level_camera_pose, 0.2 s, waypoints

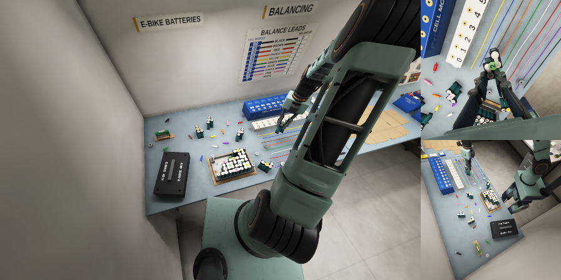R 383 585 495, 0 100 1, 85 0 -53, 19. Base. Camera 752, 0 83 56, 100 0 0
R596646374500600501585500447019 B500500500

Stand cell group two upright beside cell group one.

R583644368500600501579500438009
